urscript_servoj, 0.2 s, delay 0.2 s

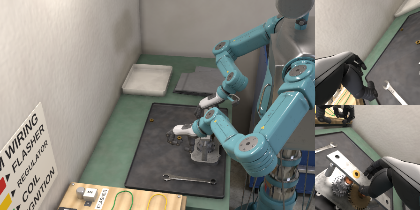R joints 60 15 -94 121 18 -104 98, 342 1 143, 0 0 -100, 100 1 0, 30, tips 16 25 124, 24 70 125, 6 70 125. L joints 61 61 -89 128 12 -60 72, 436 210 155, 20 3 -98, -95 26 -18, 25, tips 16 -19 107, 17 -75 108, 6 -44 74. Torso joints 393. Base. Camera 291 1300 1089, 17 -82 -56, -98 -18 -3
servoj([1.0422, 0.2591, -1.6392, 2.1192, 0.3205, -1.8174, 1.7162]) # right
rq_move(175) # right
set_thumb([0.016, 0.025, 0.124]) # right
set_index([0.024, 0.070, 0.125]) # right
set_middle([0.006, 0.070, 0.125]) # right
servoj([1.0604, 1.0674, -1.5590, 2.2372, 0.2032, -1.0464, 1.2578]) # left
rq_move(189) # left
set_thumb([0.016, -0.019, 0.107]) # left
set_index([0.017, -0.075, 0.108]) # left
set_middle([0.006, -0.044, 0.074]) # left
set_torso([0.393])
set_base([0.000, 0.000, 0.0000])

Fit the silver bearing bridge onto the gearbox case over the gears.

servoj([1.0425, 0.2542, -1.6650, 2.1217, 0.2864, -1.8282, 1.7178]) # right
rq_move(213) # right
set_thumb([0.018, 0.050, 0.116]) # right
set_index([0.022, 0.057, 0.121]) # right
set_middle([0.006, 0.058, 0.121]) # right
